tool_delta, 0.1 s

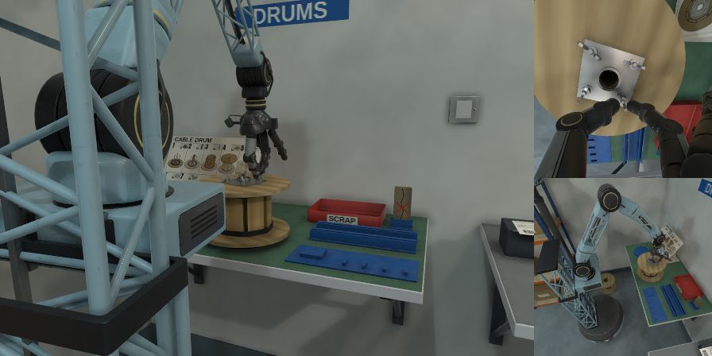R -26 202 1149, 3 100 7, 43 -7 90, 10, tips 0 -17 176, 30 123 159, 0 16 178, -30 125 157. Base. Camera 1231, 0 20 98, 100 1 0

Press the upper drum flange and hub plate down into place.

R500500505500500501501t500500500i500501501m500500500r500500500 B500500500
